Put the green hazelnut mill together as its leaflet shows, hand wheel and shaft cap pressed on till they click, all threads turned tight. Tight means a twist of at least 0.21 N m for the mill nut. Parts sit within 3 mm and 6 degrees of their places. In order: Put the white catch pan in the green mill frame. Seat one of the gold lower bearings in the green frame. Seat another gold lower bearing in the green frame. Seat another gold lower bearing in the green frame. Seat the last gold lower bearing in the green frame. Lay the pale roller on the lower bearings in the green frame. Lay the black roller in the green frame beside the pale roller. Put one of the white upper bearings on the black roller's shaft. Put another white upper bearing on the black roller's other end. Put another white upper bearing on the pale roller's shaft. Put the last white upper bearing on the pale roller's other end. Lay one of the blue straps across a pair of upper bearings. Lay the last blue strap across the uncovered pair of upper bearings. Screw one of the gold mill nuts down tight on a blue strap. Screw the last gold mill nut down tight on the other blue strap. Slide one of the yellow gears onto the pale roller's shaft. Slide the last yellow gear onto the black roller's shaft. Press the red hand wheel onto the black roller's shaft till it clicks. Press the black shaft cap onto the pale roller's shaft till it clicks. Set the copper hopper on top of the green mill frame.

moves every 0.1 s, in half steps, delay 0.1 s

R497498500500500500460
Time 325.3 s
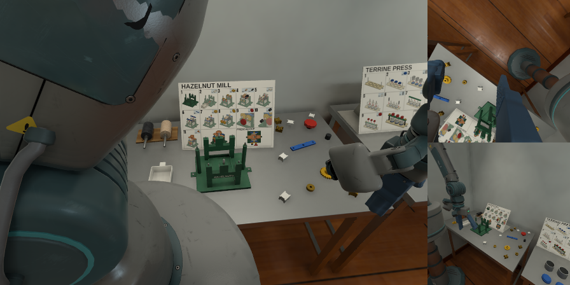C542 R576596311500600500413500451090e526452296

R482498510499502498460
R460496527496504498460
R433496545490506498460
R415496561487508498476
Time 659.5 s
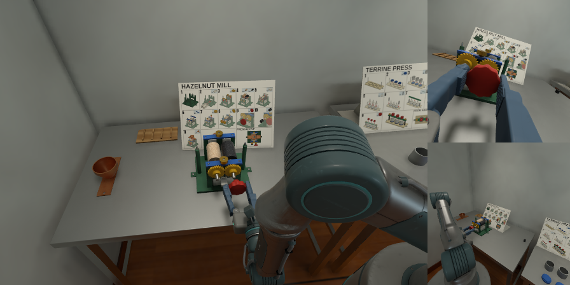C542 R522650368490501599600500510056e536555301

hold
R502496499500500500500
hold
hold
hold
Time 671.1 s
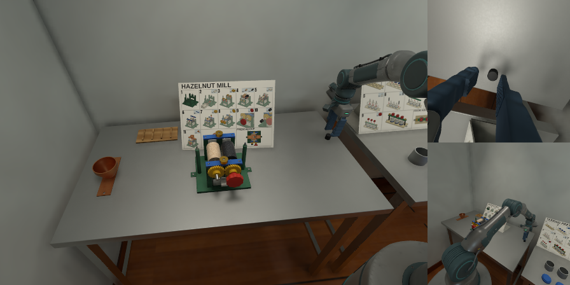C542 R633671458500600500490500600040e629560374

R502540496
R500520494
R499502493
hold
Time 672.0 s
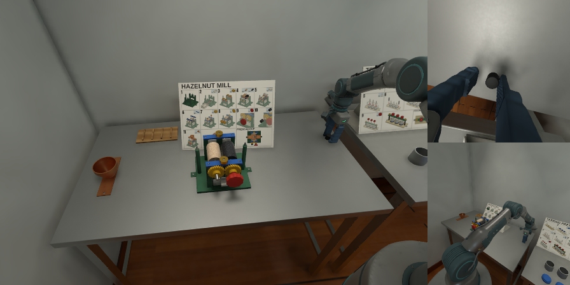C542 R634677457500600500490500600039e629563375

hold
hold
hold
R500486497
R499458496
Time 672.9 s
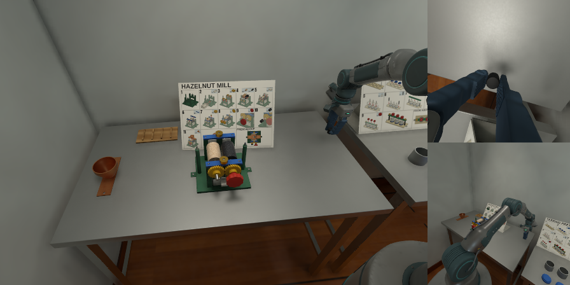C542 R631662456501600499482502598022e626553371

R441424451481440485500
R434430443477428483500
R430434439474422483500
R433436439473422481500
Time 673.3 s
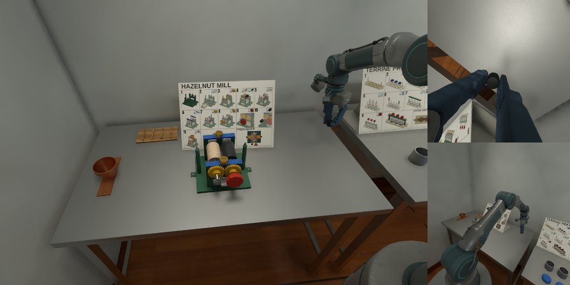C542 R621648447513599490447515583022e618546366

R437436441472422480500
R441440442470422481500
R445446447470422481500
R449456449469422480500
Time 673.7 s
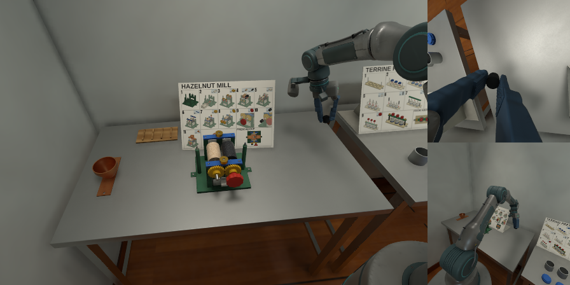C542 R608636435535593485415538537022e605539359

R451464450467424478500
R452472454466426477500
R453478459466426477500
R454482460465428475500
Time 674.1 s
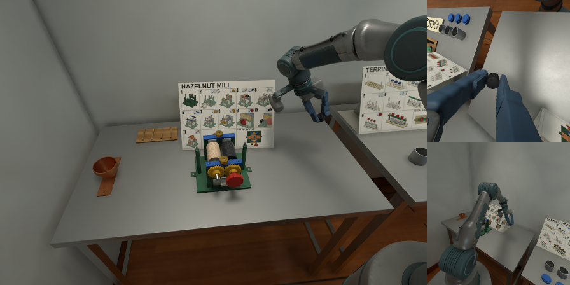C542 R597628425556582491418553478022e594535351

R453482462465428475500
R451482466463428474500
R451482469464430471500
R449482470465432467500
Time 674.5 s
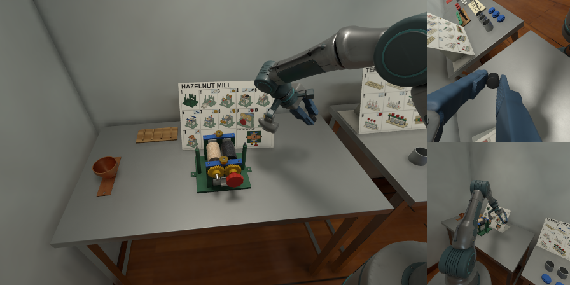C542 R585624417573567509461552424022e581532342

R447482470465432464500
R441482469464434462500
R438480472466436461500
R435480472469436458500
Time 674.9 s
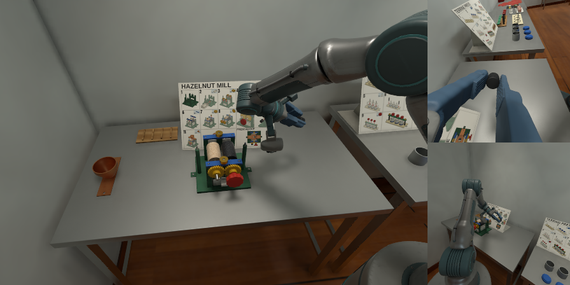C542 R573621411580551532516532407022e572531333

R431480470469436455500
R426480467471436451500
R421480465472438450500
R417482461475440447500
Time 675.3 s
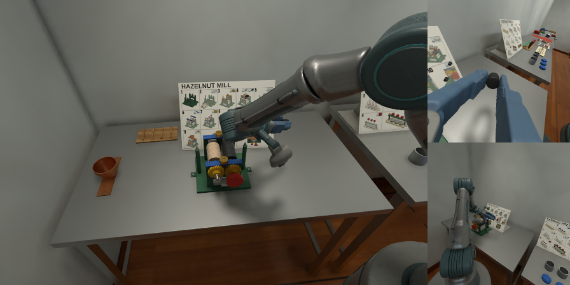C542 R560618405575537556559503419022e567531325

R414482456479440446500
R411482450482442444500
R411482448485444444500
R410488443488446444500
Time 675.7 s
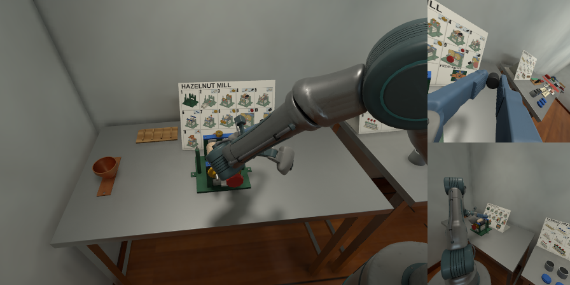C542 R541614396556521580581464453022e561530314

R414502442492448446500
R422522441496454450500
R430544442499460456500
R437564444501464462500
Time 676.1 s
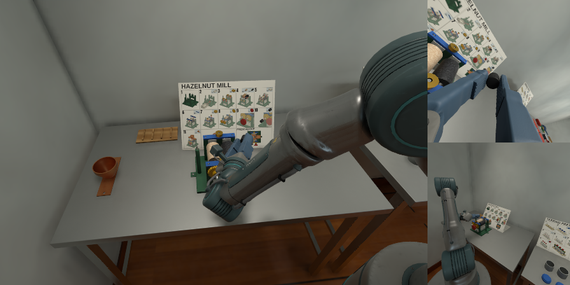C542 R521617383526508596568428488022e552533303

R443578444504466465500
R445584444504468465500
R448584444504468465500
R451582447503470468500
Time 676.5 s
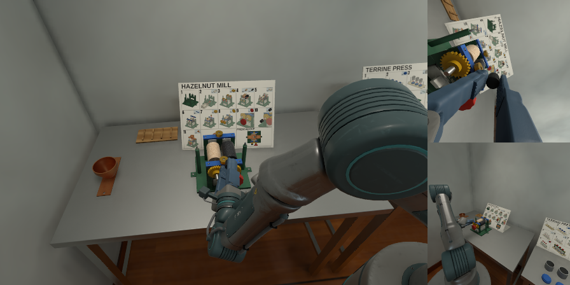C542 R510631372507502600551414499022e543543299

R460572461503476473500
R478548496501486486500
R493524522
hold
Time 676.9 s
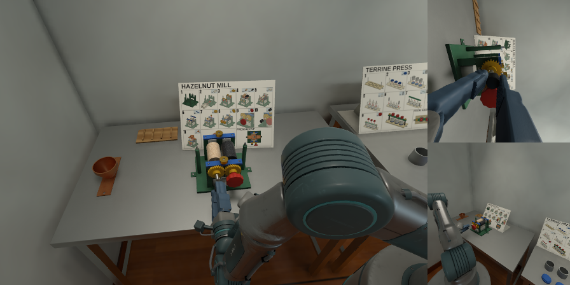C542 R501646365490500600534406503022e535556296

hold
R502496496
hold
hold
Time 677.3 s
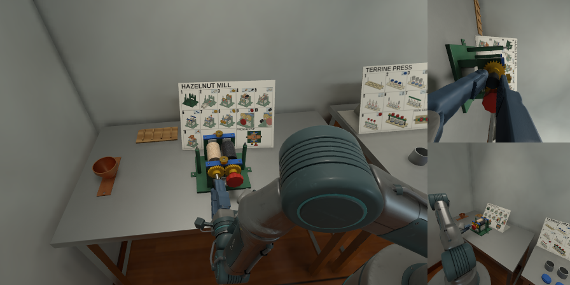C542 R501647368490501599534406504022e535556298

hold
R506496500
hold
hold
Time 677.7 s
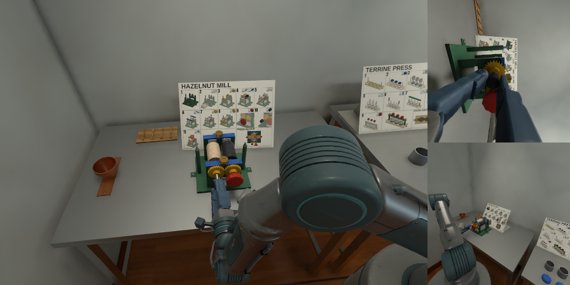C542 R501647368490501599534406504022e535556298

hold
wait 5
R502498506500502500500
R502498511
R501498513500502500500
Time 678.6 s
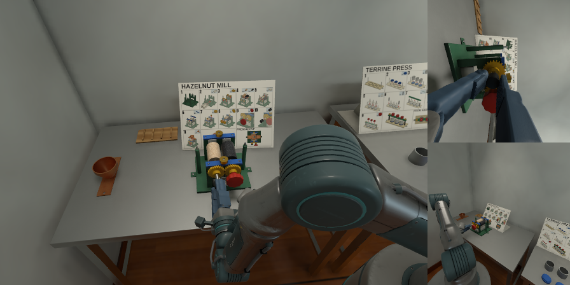C542 R501647370491501600534406504022e535557299

R502498509
R502498509
R502496509
R501496507
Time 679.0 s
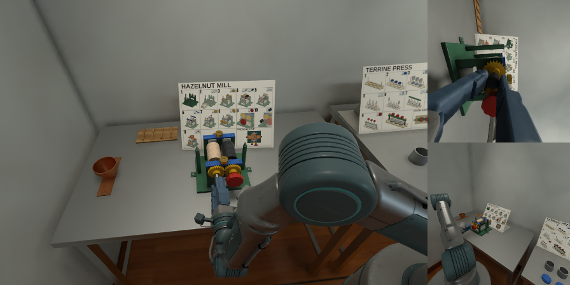C542 R501648372491501600534406504022e535557300

R501496502
hold
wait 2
R501496507
R500496516
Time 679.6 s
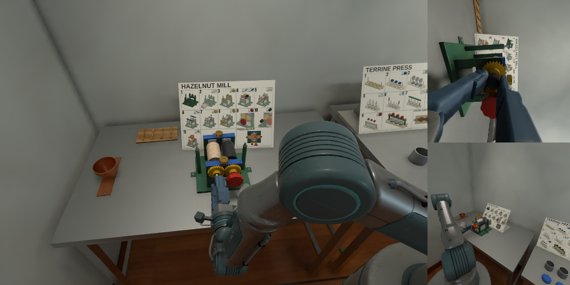C542 R501647372491501600534406504022e535557301

R502498520
R500498518
R500496516
R501498513
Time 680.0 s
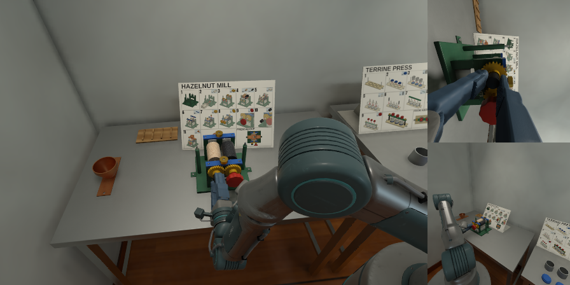C542 R501647376491501600534406504022e535557303

R499498514
hold
hold
R501496507
R501496502
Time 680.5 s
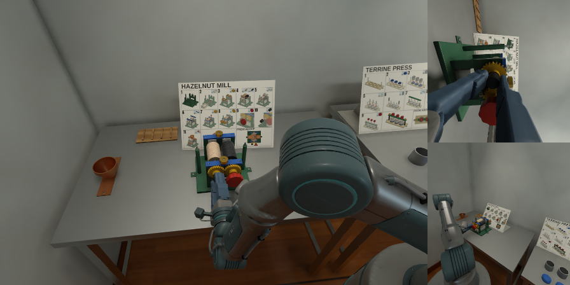C542 R501647376491501600534406504022e535557304

R502496496
R502496493
hold
hold
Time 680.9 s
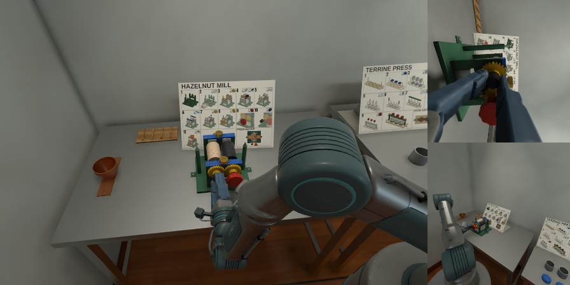C542 R501647376491501600534406504022e535557303

R503496495500500500510
hold
hold
hold
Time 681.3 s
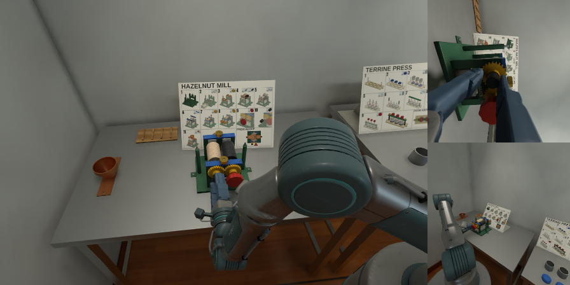C542 R501647375491501600534406504033e535557303

hold
R504494499
hold
hold
R502496499
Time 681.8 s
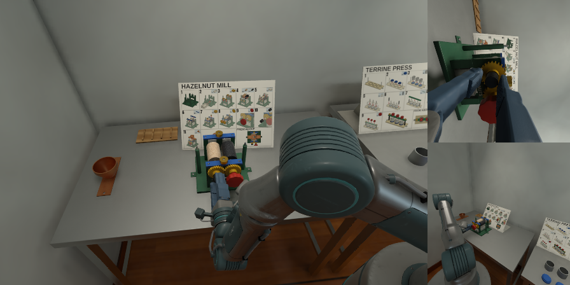C542 R501647375491501600534406504033e535556303

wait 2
R505496469
R506490447500502500500
R503458455495506504500
R499428487487510509500
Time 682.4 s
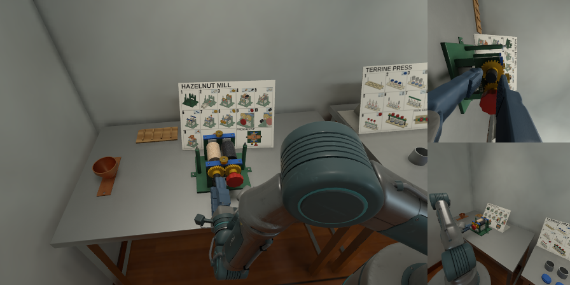C542 R502646368492501600534406504033e535556299

R493424517474516515500
R488442529466522519500
R482470534462526523500
R481492533459528523500
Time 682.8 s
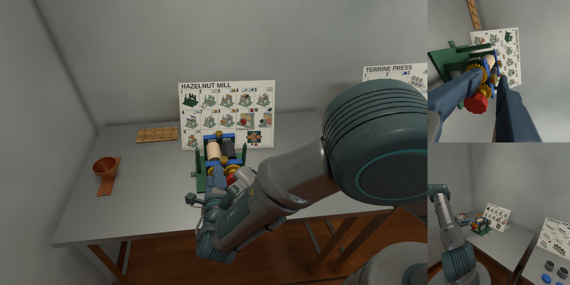C542 R499633372503520598545412516033e545540297

R481504533457528524500
R481504533459526526500
R481504533460526524500
R482504531459526523500
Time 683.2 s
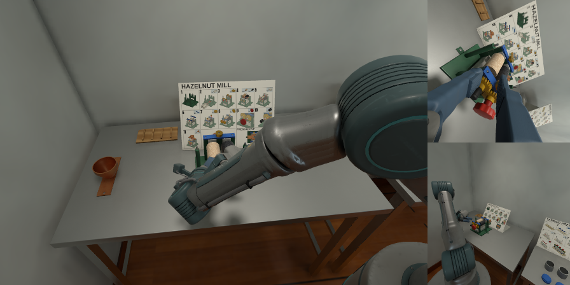C542 R495634379516550585564429529033e550536303

R481504530459526523500
R481502527462524523500
R485502519469520519500
R489502512478514514500
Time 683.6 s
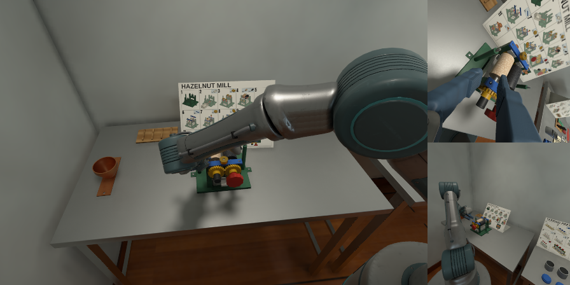C542 R490635386520575562580451534033e552537313

R495500504
R501498502497502503500
hold
hold
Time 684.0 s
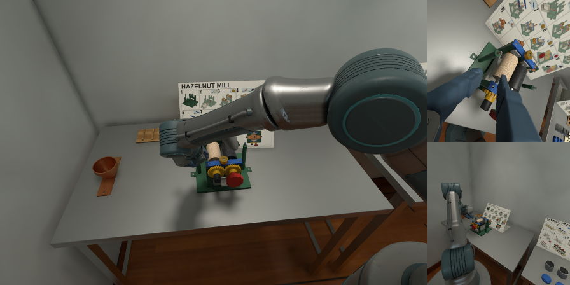C542 R489635387520579558583455533033e552538314

R502496499
B501505500
B502515500
B503527500
B505538499
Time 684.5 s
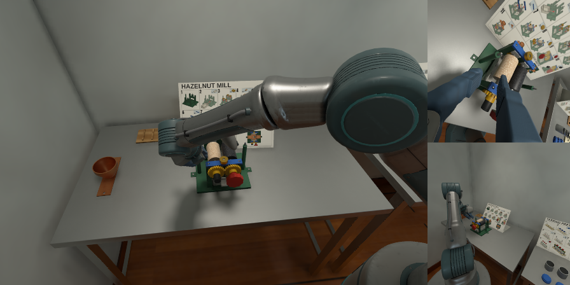C542 R487635387519579558583455533033e549538315

B506547499
B507555499
B508561500
B509565499
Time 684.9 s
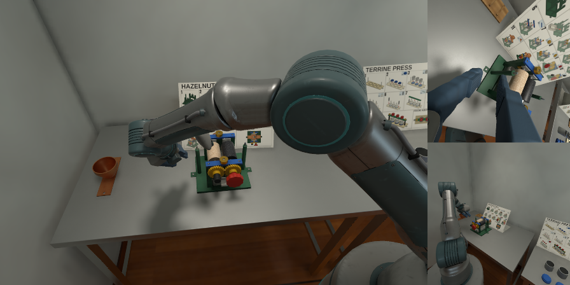C542 R468635388520579558583455533033e531539315

B509567499
B509567499
B508565500
B508561500
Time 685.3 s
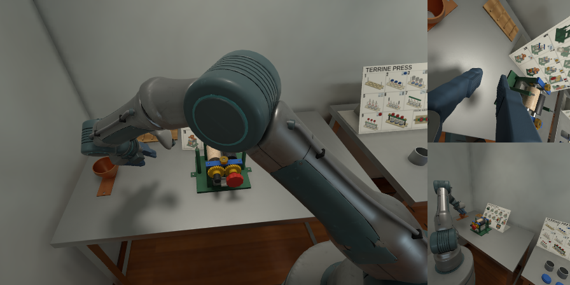C542 R437635389520579558583455533033e497538316

B507555499
B506547499
B505537499
B504527500
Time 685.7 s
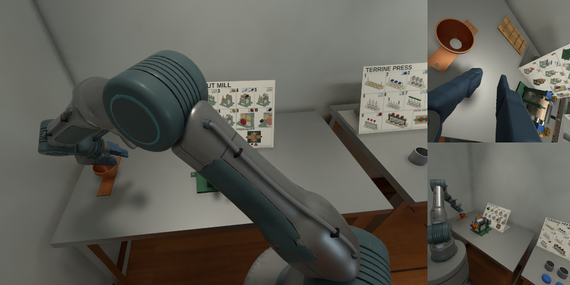C542 R417635390520579558583455533033e480538317

B502516500
hold
hold
hold
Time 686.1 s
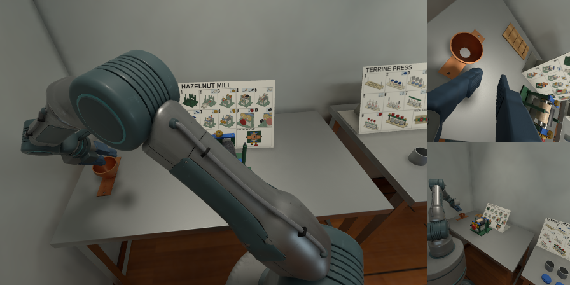C542 R410635390520579558583455533033e472538317

hold
hold
hold
hold
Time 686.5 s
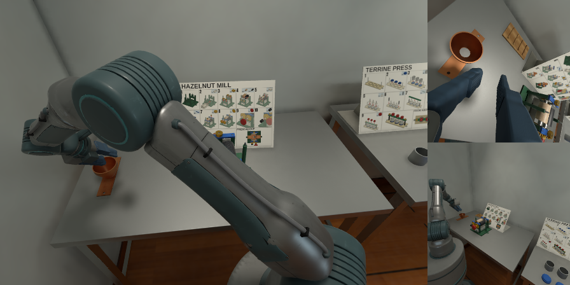C542 R410635390520579558583455533033e472538317

R497510505490506506491
R491524514479514513500
R484538524471520518500
R481544527465524520500
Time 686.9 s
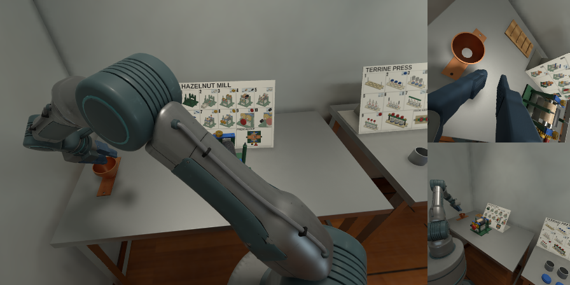C542 R408639392519585549587463531024e471543323

R480548528462524523500
R480546528460524524500
R480544526461524526500
R481540524465524523500
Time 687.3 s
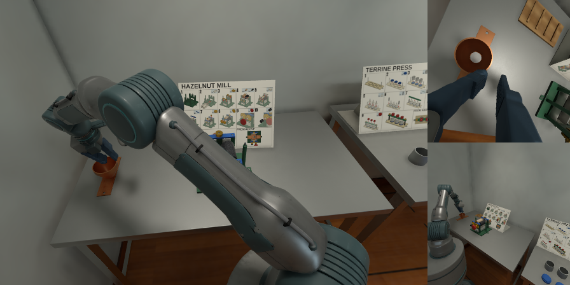C542 R404648398512596524596482523024e470552333

R485530519473518518500
R491520514481512512500
R495508504488506508500
R500502500
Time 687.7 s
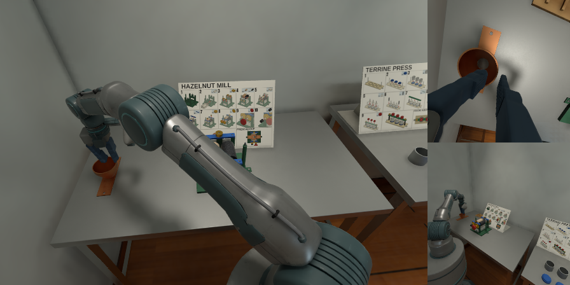C542 R400656403502600502599498511024e470565344

R502498499
hold
hold
R504520499500502503500
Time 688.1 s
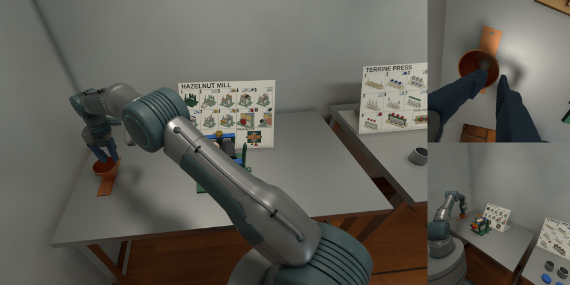C542 R400656403501600500599499511024e470566344

R504544499
R504554499
R502542499
R502522499
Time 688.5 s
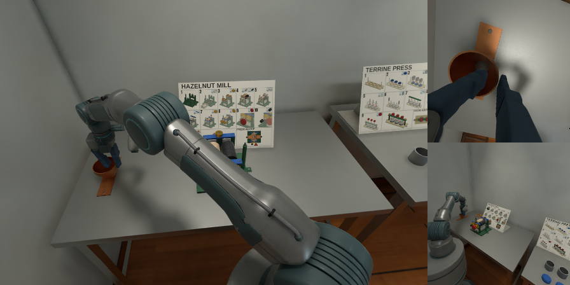C542 R400665403500600500599500510024e470569345

hold
hold
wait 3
R502496496
hold
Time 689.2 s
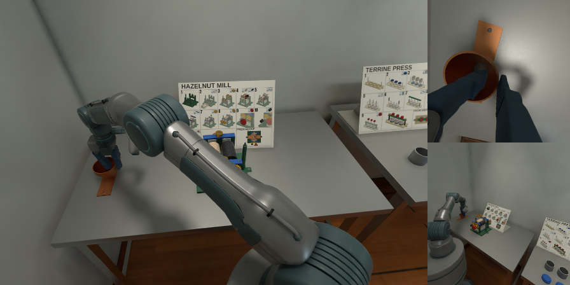C542 R400667403499600500599501510024e469570345

hold
hold
R503498497498500501476
hold
hold
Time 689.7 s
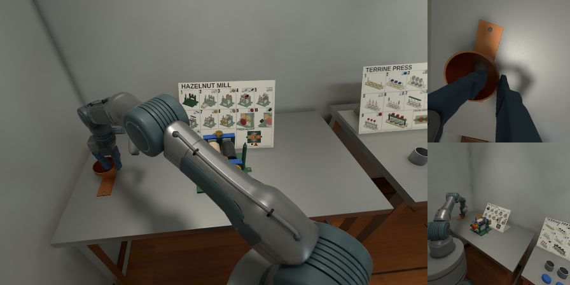C542 R400667403499600499599501510012e469570345

hold
hold
hold
R503496497501500502500
hold
